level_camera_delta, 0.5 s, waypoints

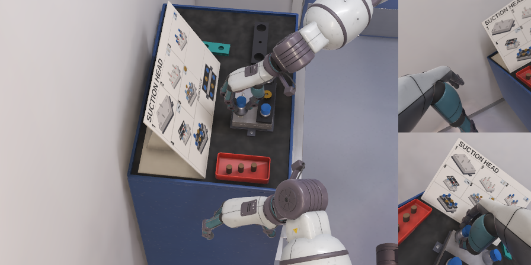R 99 1440 1034, -3 100 1, -99 -3 12, 20, tips 21 39 153, 34 79 154, 9 80 154. L 75 1349 602, 0 100 0, 100 0 -8, 119, tips 22 14 152, 30 -130 154, 6 -130 154. Base. Camera 2489, -1 84 55, 100 2 0

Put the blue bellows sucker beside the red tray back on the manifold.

R501512500500500500485t502515496i499492498m500495498 L500500500 B500500500
